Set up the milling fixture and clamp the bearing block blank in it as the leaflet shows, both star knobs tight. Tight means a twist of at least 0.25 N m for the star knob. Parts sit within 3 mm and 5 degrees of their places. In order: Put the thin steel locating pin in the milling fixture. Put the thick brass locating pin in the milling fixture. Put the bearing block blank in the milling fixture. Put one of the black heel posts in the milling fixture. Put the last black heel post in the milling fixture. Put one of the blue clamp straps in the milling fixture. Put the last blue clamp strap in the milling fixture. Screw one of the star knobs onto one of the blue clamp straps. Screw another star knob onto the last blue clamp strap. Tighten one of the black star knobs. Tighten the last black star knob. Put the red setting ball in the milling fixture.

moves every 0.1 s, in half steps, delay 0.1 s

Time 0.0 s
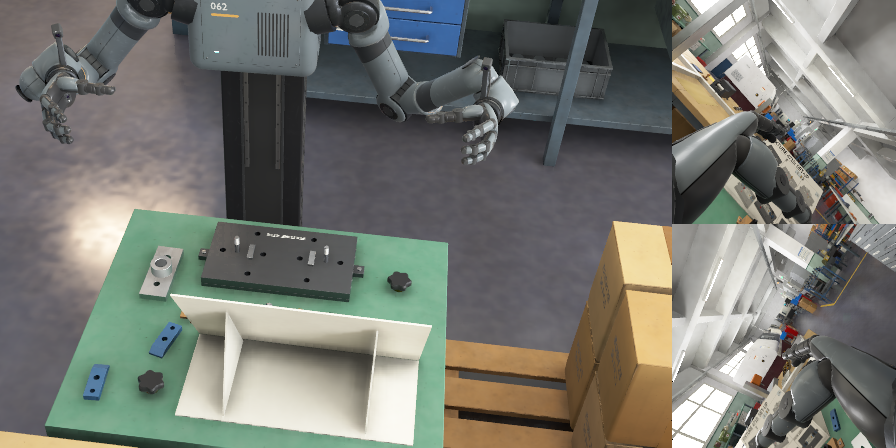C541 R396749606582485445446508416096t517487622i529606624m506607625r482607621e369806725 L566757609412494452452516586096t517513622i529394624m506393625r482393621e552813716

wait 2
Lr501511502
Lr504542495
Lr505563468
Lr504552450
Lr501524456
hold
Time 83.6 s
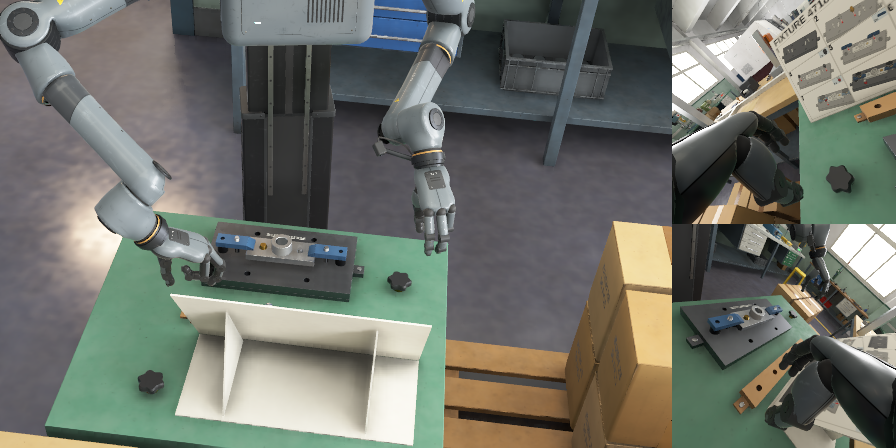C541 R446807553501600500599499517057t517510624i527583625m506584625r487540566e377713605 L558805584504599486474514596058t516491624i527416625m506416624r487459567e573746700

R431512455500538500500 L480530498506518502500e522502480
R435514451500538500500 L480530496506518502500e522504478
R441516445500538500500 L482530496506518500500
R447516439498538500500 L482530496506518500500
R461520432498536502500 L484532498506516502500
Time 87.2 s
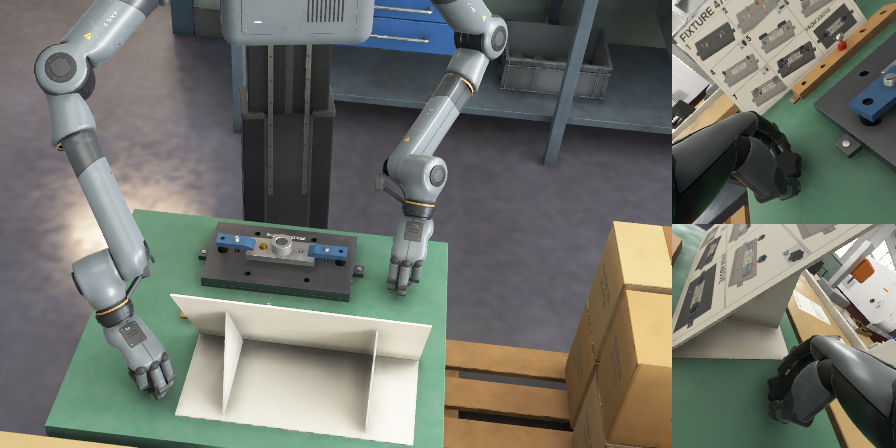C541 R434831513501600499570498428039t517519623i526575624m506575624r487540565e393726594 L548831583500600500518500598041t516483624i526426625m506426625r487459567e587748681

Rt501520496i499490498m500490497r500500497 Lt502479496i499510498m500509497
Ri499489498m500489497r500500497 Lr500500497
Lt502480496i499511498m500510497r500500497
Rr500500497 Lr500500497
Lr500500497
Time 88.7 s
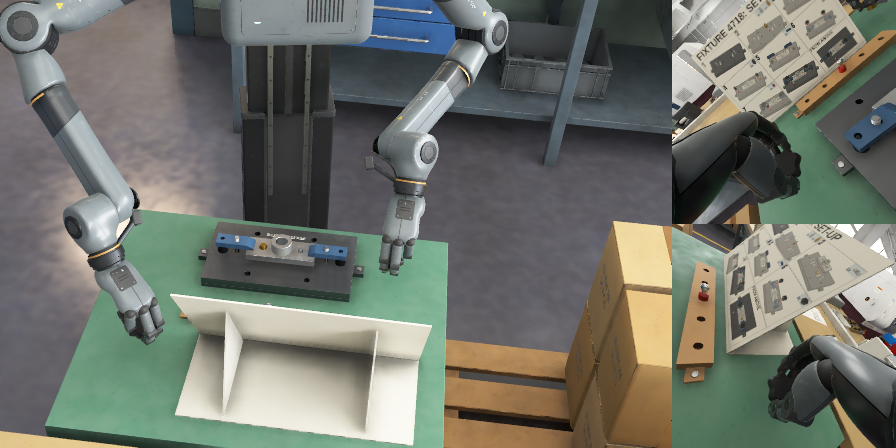C541 R428818537501600499567499426038t516519623i526574625m506574624r487542557e374716612 L542818585500600500515500599038t516481623i526427625m506427624r486458556e588746684

R533486598 L456478511500496500500
R545488593500504500500 L454480513500496500500
R555492589 L452484515500496500500
R561492585500504500500 L450488515500496500500
R567492581 L450492513500496500500
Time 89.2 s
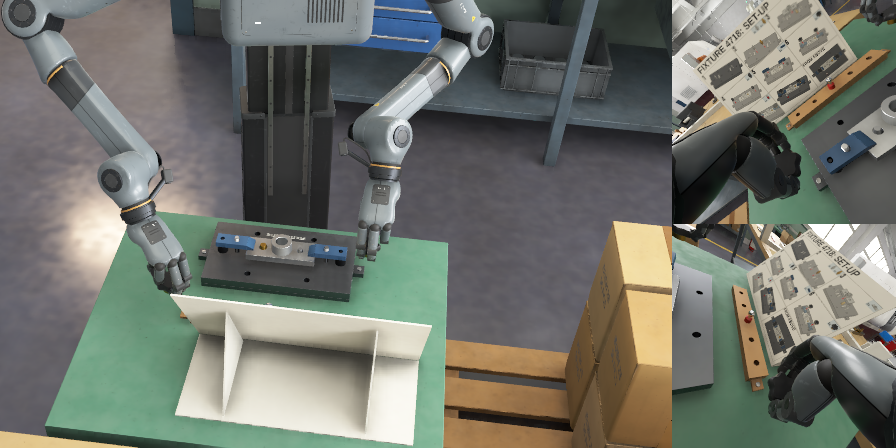C541 R439814562501600499565499424038t516519623i526574625m506574624r487542557e369722636 L530813588500600500511500599038t516481623i526427625m506427624r486458556e581749687

R569494579502504500500 L450494513500496500500
R569496579502504500500 L450496513500496500500
R569496579500504500500 L452498513
R565496583500504500500 L456502513500496500500
R559496585500504500500t503520495r500501499 L462506514500496500500e474508500
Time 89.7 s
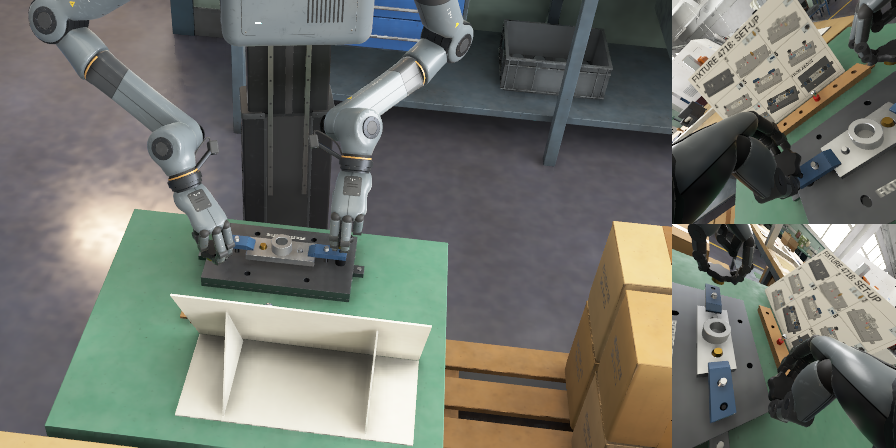C541 R457813583501600499562499421038t516519623i526574625m506574624r487542557e375732654 L516812592501600500508500600038t516481623i526427625m506427624r486458556e571754689

R545498575 L472506510500496500500
R531500556500502498500 L482508506
R516500530 L490506502500498500500
R506500510
hold
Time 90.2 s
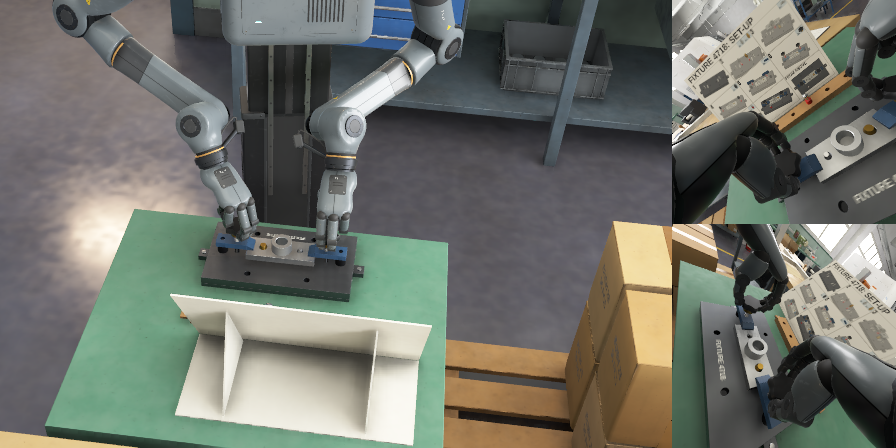C541 R465812598502600499560498420038t517519623i526574625m506574624r486543556e383736669 L511814594501600500505500600038t516481623i526427625m506427624r486458556e565755689

hold
R498502498 L500502498
R498504498 L500508498
R498506498 L500510500
R500508500 L500510500
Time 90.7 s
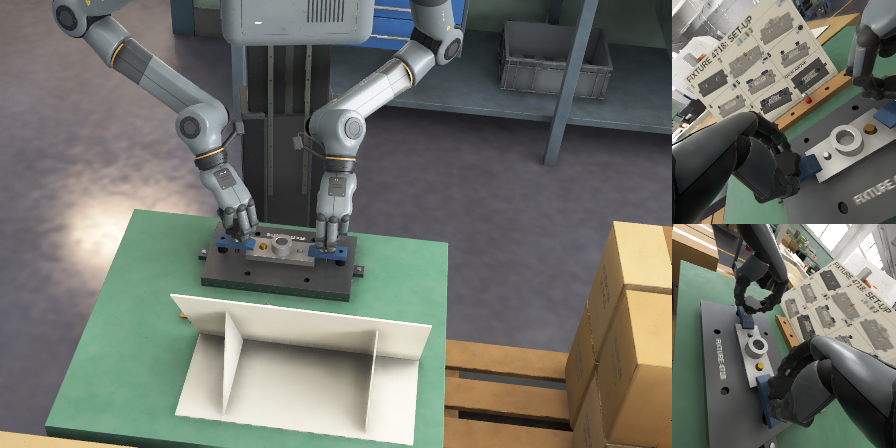C541 R465813598502600500560499420038t517519623i526574625m506574624r486543556e383736669 L511815593501600500505500600038t516481623i526427625m506427624r486458556e565755689

R500508500
R500508500
R500506500
hold
hold
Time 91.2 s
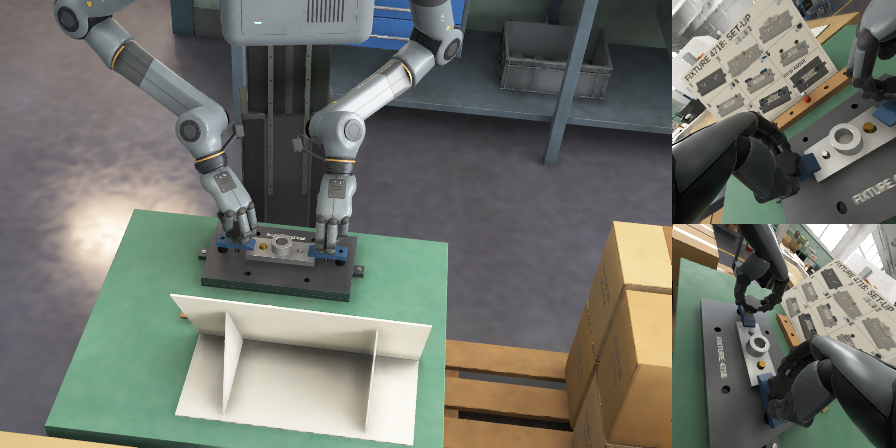C541 R465815598502600499560498420038t517519623i526574625m506574624r486543556e383737669 L511816593501600500505500600038t516481623i526427625m506427624r486458556e565755689

R500502496500502502500t501510498i500495499m500495499 L502502496t501490498i500505499m500505499
R502500494t500499500i500499500m500499500 L504500494t500499500i500500501m500501500
R504500492i500501500m500501500 L504500492t500501500i500499500m500499500
R508500490t500499500i500502500m500502500 L506502488t500501500i500498500m500498500
R528500490i500503500m500503500 L520502476t499500500i500497500m500497500
R548500491t500501500i500504500m500504500 L534500460t499500500i500496500m500496500
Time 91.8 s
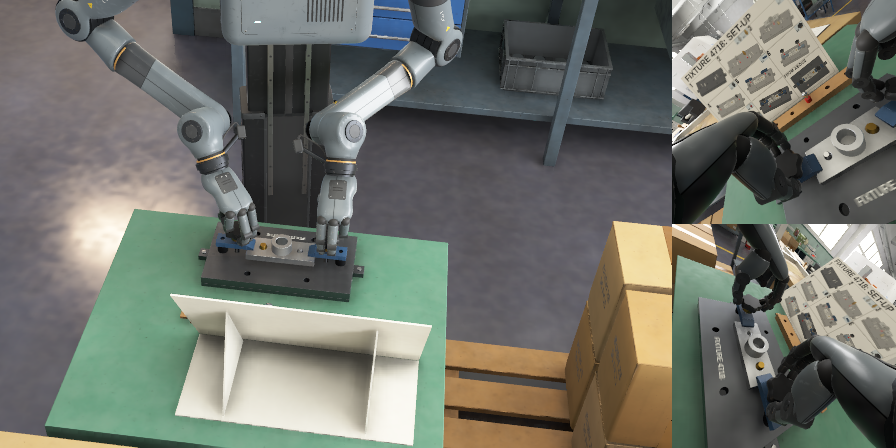C541 R466815597501600499559499419043t517514623i526574625m506574624r486543556e384739669 L511816592501600500505500600043t517486624i526426625m506426624r486458556e565756688

R556500479t501498500i501508500m500508500r500499504 L533500448t499502500i501491500m500491500r500501504
R548500463t501500500i501508500m500508500r500497506 L517500442t501500500i501491500m500491500r500502506
R527500448m500506500r500498507 L491500444t502498500r500502507
R501500444t498503500r500499506 L469500454t503496500r500501506
R473500452t496504500i500501500r500500504 L450498475t504495500r500500504
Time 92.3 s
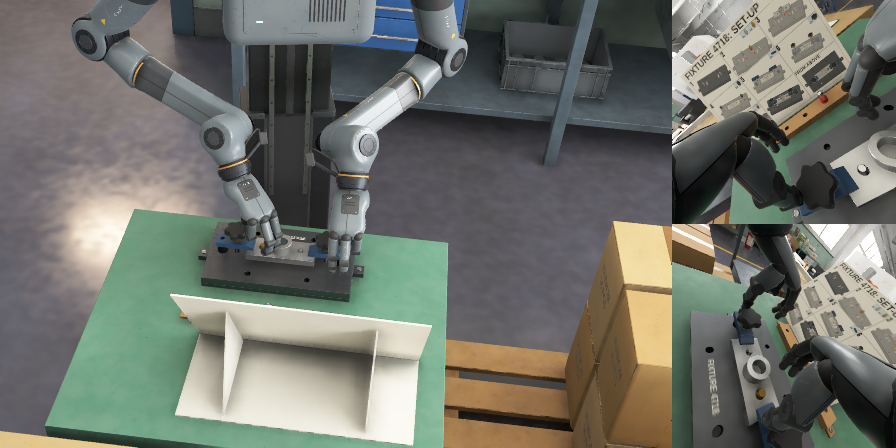C541 R477815591501600500559499419061t520506623i527584625m506584625r487540562e392747663 L517817581501600500505500600063t514495623i527416625m506416624r487460562e566759680

R454500467t493502500r500500503 L442500499t506497500
R446502491t493498500 L448500525t506501501r500500501e478504504
R448502515t494494500 L463502544t506505501r500500501
R462502538t497492500 L487502554t503508501
R481502550t499491500 L511502554t500510500
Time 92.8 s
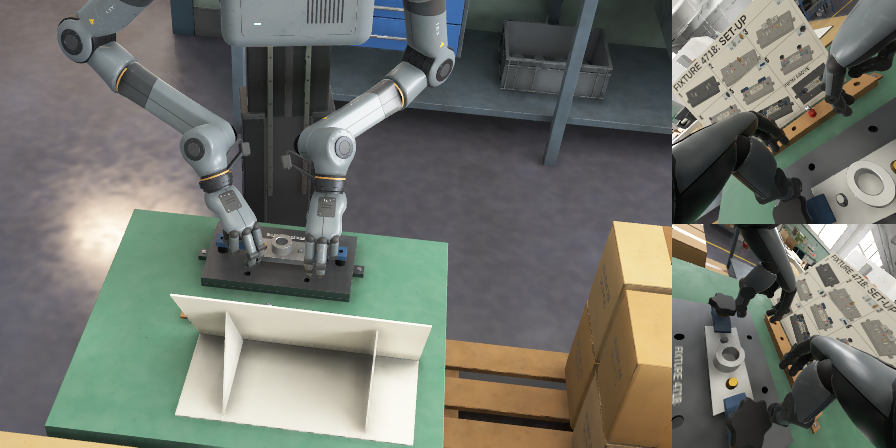C541 R468815584501600499559499419053t514515623i527585625m506585625r487540566e386743659 L505816581501600500505500600053t520484624i527415625m506415624r487460566e560761677

R505500552t502492500 L536502542t497510500
R525500546t504494500 L550502525t495508499
R544500529t505497500 L556502499t494505499
R554500507t506501500 L548502475t493500499
R550500485t505504501e528534478 L531500456t494497500
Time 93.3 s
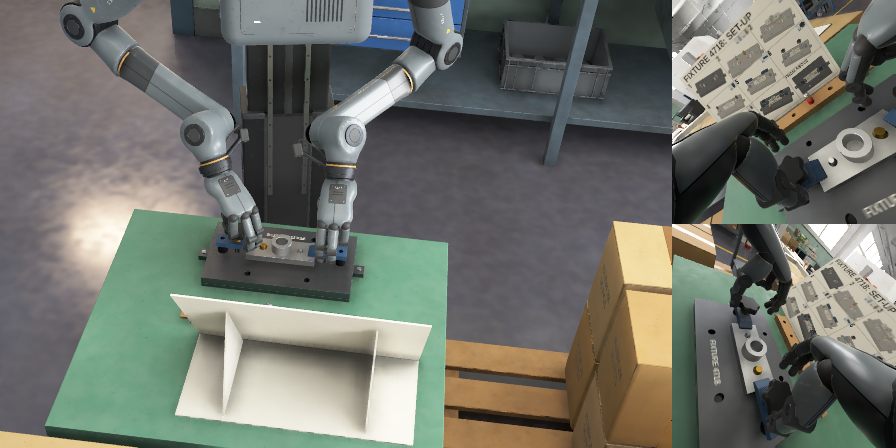C541 R469815595501600499559499420066t513502623i527585625m506585625r487540566e387742668 L512817590501600500504500600067t521498623i527415625m506415624r487460567e566757685

R538500464t504506501 L509500448t495495500
R515500452t501508500 L485500450t498494500
R493500448t499509500 L464500460t501493501
R471500454t495508500 L450498481t504493501
R452502469t494504500 L444500503t507494501e474508488
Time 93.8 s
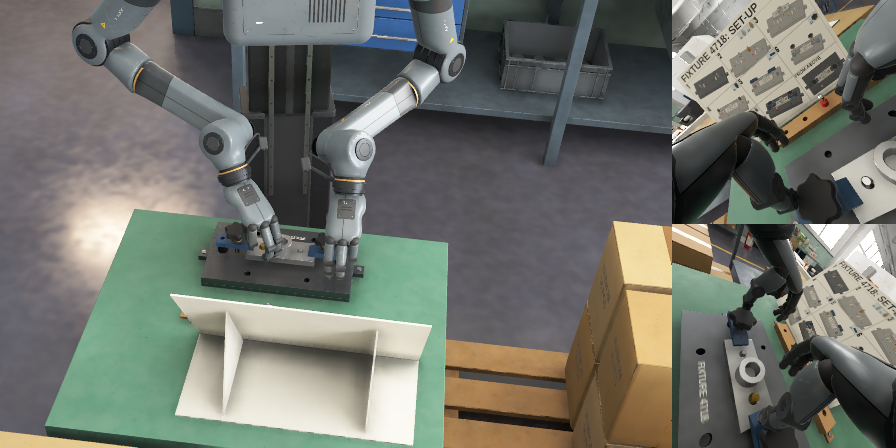C541 R477815588501600500559499419060t524508623i527585625m506585625r487540566e392748661 L514817579501600500505500600063t510495623i527415625m506415624r487460567e565760677

R444502495t492499500 L450502529t508499501
R446502519t494496500 L465502548t508505501
R466502542t495492500 L491502556t505509501
R487502554t498490500 L519502554t502511500
R513500552t501491500 L542502538t498512500
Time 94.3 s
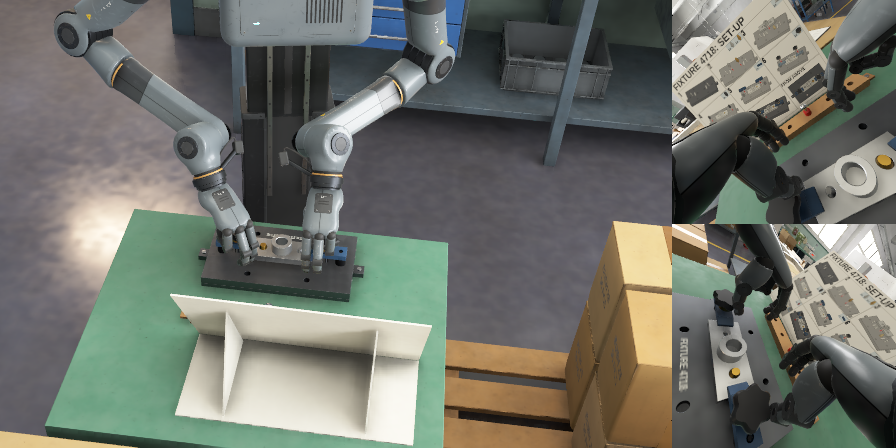C541 R465816587501600499559499419053t514515623i527585625m506585625r487540566e385742662 L504817584501600500505500600052t521484624i527415625m506415624r487460567e561760679

R533500544t503493500 L554502519t495510499
R548500525t505497500 L554502491t494506499
R552500501t506501501 L544502469t493500499
R546500477t505504501 L525502454t494496500
R534500460t504506501 L503500448t496494500
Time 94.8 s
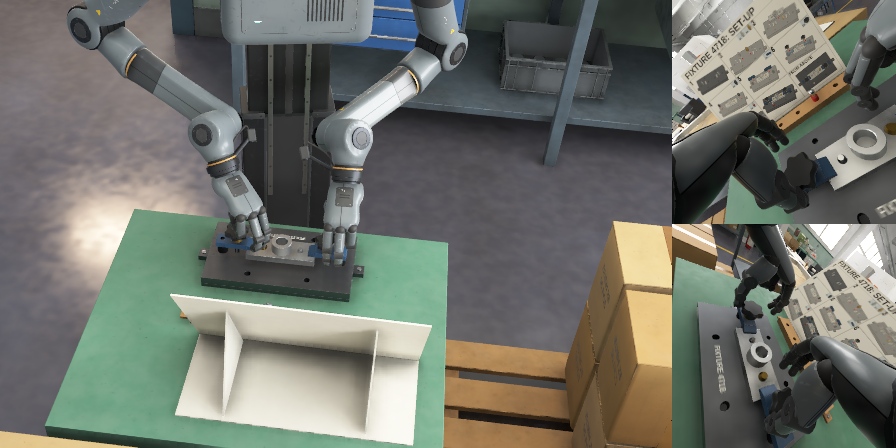C541 R472816596501600499559499419067t515501623i527585625m506585625r487540566e390744669 L515817587501600500504500600068t519500623i527415625m506415624r487460567e568756684

R511500450t501509501 L479500452t499493500
R489500448t498511500 L460498464t502492501
R464500458t495509500 L448498487t505493501e474514476
R448502475t493503500 L442500509t507496501
R444502501t493499500 L452502533t508501501
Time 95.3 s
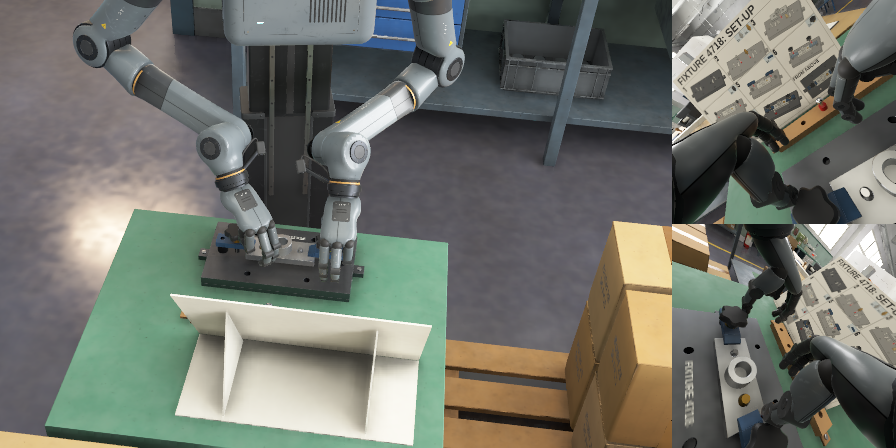C541 R475816585501600500559499419055t522513624i527585625m506585625r487540566e392748660 L511817578501600500505500600057t511488623i527415625m506415624r487460567e564760675

R450502527t494495500 L471502552t507506501
R469502546t496492500 L501502558t504509500
R493500554t499490500 L527502550t501511500
R519500550t502491500e508494534 L546504533t497510500
R538500538t504493500 L554502511t494508500
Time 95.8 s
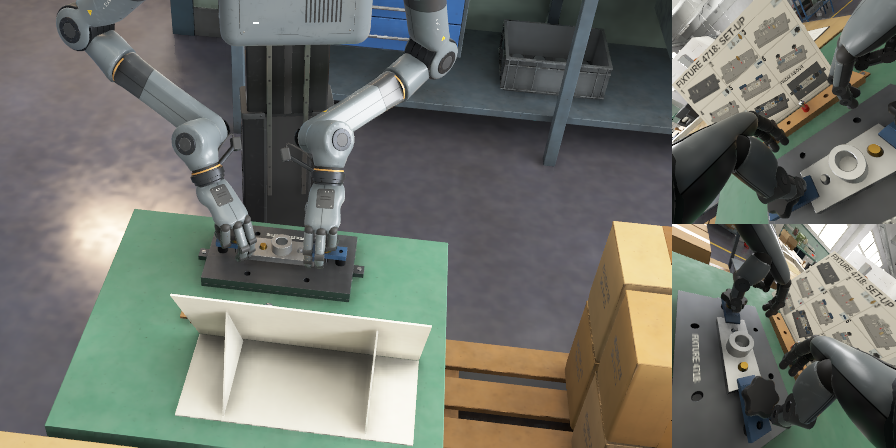C541 R464816590501600499559499420057t511511623i527585625m506585625r487540566e386741666 L506817588501600500505500600057t524488624i527415625m506415624r487460567e563759682

R550500517t506498500 L552502485
R554500495t506502500 L540502464t493499499
R544500473t505505500 L521500452t494495500
R529500456t503507500 L497500448t496492500
R505500450t500508500 L473500456t499491500
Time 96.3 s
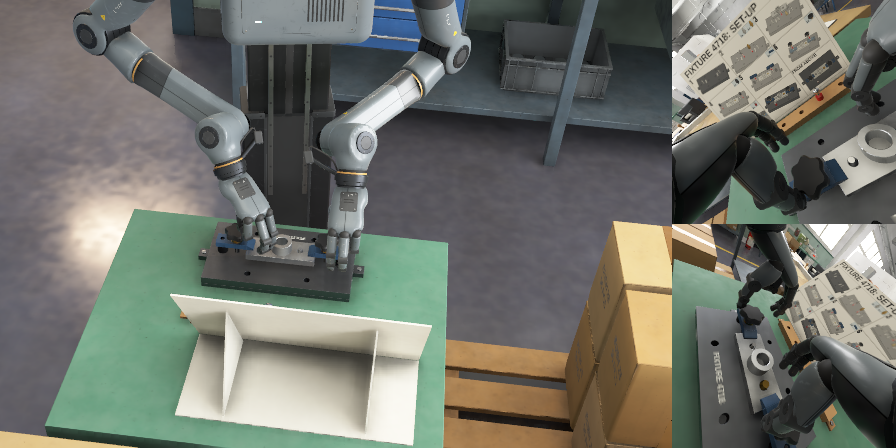C541 R475816594501600499559499419066t519502623i527585625m506585625r487540566e392747667 L517817585501600500505500600068t515500623i527415625m506415624r487460567e569757681

R483500450t497508500 L456500469t503491500e474518464
R458502462 L446500493t506492501
R446502483t493501500 L444500515t508497501
R444502509t493497500 L458500540t508502501
R454502533t494493501 L479502554t506506501
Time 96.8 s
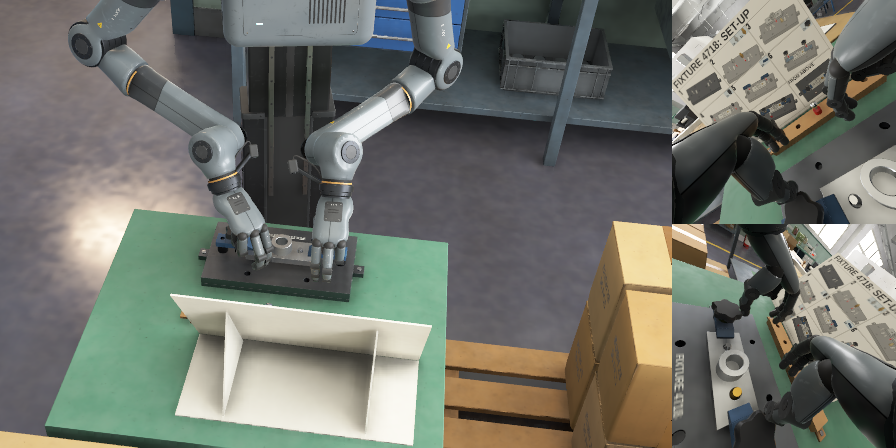C541 R471816583501600500559499419052t520516623i527585625m506585625r487540566e390747660 L508817578501600500505500600052t514484623i527415625m506415624r487460567e563761674

R477502550t497491501 L507502556t503510501
R501502554t500490500 L531502548t500511501
R525500546t503492500 L550504527t496511500
R538500534 L554504507t494508499
R532500518t506499501 L538502496t494503499
